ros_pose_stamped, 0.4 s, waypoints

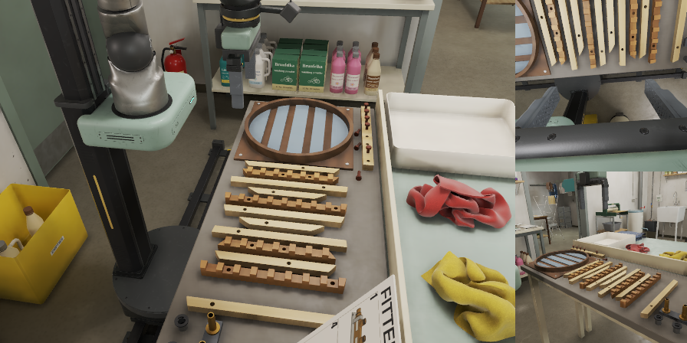R 387 -245 339, 0 0 -100, 0 -100 0, 110. Base. Camera 545 -947 703, -15 77 -62, 98 17 -2
pose: {position: {x: 0.3874, y: -0.2452, z: 0.3393}, orientation: {x: 1.000, y: 0.000, z: 0.000, w: 0.001}}
gripper: {position: 0.1100}
base: {forward: 0.0000, left: 0.0000, turn_left: 0.000}

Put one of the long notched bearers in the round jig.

pose: {position: {x: 0.3874, y: -0.2460, z: 0.3391}, orientation: {x: 1.000, y: 0.000, z: 0.000, w: 0.000}}
base: {forward: 0.0000, left: 0.0257, turn_left: 0.000}
